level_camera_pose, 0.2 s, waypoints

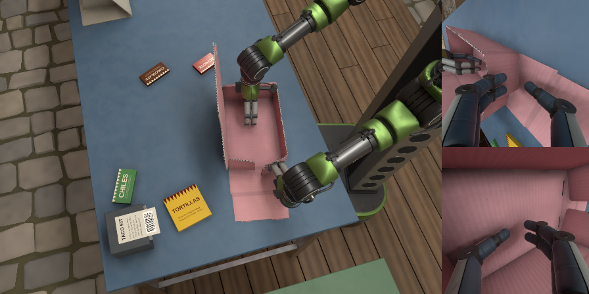R 94 1080 611, 1 86 -51, 3 -51 -86, 23, tips 0 -17 144, 12 22 147, -12 22 146. L 166 1053 401, -18 73 66, 19 68 -71, 28, tips 0 23 146, 12 -22 147, -12 -21 146. Base. Camera 1105, 0 90 43, 100 0 0
R524770403501586449503449414023t500500500i500500500m500500500 L542763350482573566519568429028t500500500i500500500m500500500 B500500500

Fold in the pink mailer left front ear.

R524773402502586448503448414050t500472505 L535762364493574566508567426029m500499500
